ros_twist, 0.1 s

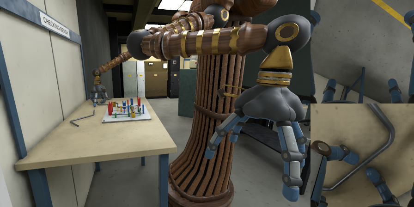R 793 -465 2, 0 0 -100, 99 -11 0, 25, tips 0 -22 163, 146 0 158, 0 23 163, -146 0 157. L 236 720 121, 9 1 -100, -24 -97 -3, 195, tips 0 110 179, 110 0 179, 0 -110 179, -110 0 179. Base. Camera 543 999 344, -19 -95 -24, -98 20 0

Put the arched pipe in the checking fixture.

right_twist: {linear: {x: 0.001, y: -0.003, z: -0.010}, angular: {x: 0.00, y: 0.00, z: 0.00}}
right_gripper: {position: 0.017}
right_thumb: {thumb_x: 0.000, thumb_y: 0.015, thumb_z: 0.000}
right_index: {index_x: 0.000, index_y: 0.000, index_z: 0.000}
right_middle: {middle_x: 0.000, middle_y: -0.013, middle_z: 0.000}
right_ring: {ring_x: 0.000, ring_y: 0.000, ring_z: 0.000}
left_twist: {linear: {x: 0.000, y: 0.000, z: 0.000}, angular: {x: 0.00, y: 0.00, z: 0.00}}
left_gripper: {position: 0.195}
left_thumb: {thumb_x: 0.000, thumb_y: 0.000, thumb_z: 0.000}
left_index: {index_x: 0.000, index_y: 0.000, index_z: 0.000}
left_middle: {middle_x: 0.000, middle_y: 0.000, middle_z: 0.000}
left_ring: {ring_x: 0.000, ring_y: 0.000, ring_z: 0.000}
cmd_vel: {linear: {x: 0.000, y: 0.000}, angular: {z: 0.00}}
